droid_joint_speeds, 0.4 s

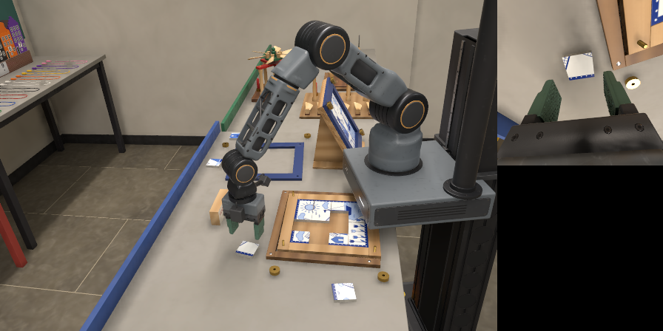R joints -21 42 102 0 36 -43, 492 166 73, 0 0 -100, -90 44 0, 62. Torso joints 577. Base. Camera 459 1056 775, 1 -87 -50, -100 4 -9

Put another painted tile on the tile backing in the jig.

[0.00, 0.22, -0.06, 0.00, -0.16, 0.00, 0.34, 0.000, 0.000, 0.000, 0.000]
